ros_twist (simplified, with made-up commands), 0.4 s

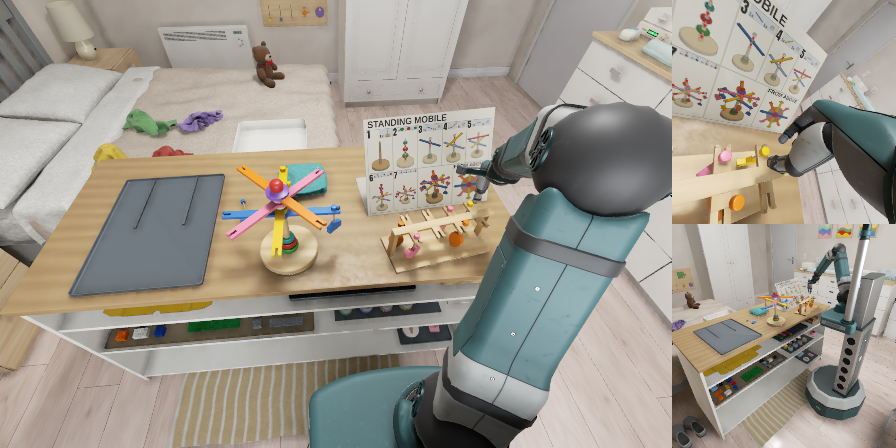R 566 -274 951, 2 -1 -100, 87 -50 3, 13, tips 15 27 125, 15 67 125, 6 43 74. Base. Head -6 50. Camera 17 165 1525, 64 -6 -77, -10 -100 0

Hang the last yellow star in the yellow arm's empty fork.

twist: {linear: {x: 0.015, y: -0.001, z: -0.035}, angular: {x: 0.00, y: 0.00, z: 0.00}}
gripper: {position: 0.014}
thumb: {thumb_x: 0.000, thumb_y: 0.000, thumb_z: 0.000}
index: {index_x: 0.000, index_y: 0.000, index_z: 0.000}
middle: {middle_x: 0.000, middle_y: 0.000, middle_z: 0.000}
cmd_vel: {linear: {x: 0.000, y: 0.000}, angular: {z: 0.000}}
head: {pan: 0.00, tilt: 0.00}
